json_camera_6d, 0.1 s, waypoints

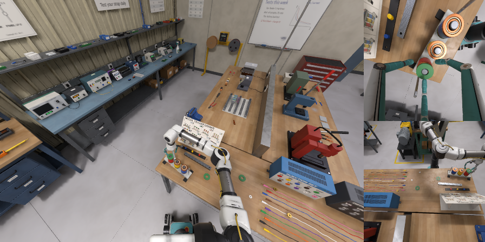R -82 305 1075, 0 68 73, -63 57 -53, 69, tips 0 -41 199, 35 20 199, -35 21 200. Base. Camera 1137, 0 -68 -73
{"arm": {"position": [-0.082, 0.305, 1.075], "rotation": [0.776, 0.462, -0.429, -0.631, 0.568, -0.528], "gripper": 0.069, "thumb": [0.000, -0.041, 0.199], "index": [0.035, 0.020, 0.199], "middle": [-0.035, 0.021, 0.200]}, "base": [0.000, 0.000, 0.000]}

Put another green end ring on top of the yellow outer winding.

{"arm": {"position": [-0.022, 0.305, 1.060], "rotation": [0.781, 0.456, -0.427, -0.625, 0.572, -0.531], "gripper": 0.069, "thumb": [0.000, -0.041, 0.199], "index": [0.035, 0.021, 0.199], "middle": [-0.036, 0.021, 0.200]}, "base": [0.000, 0.000, 0.000]}
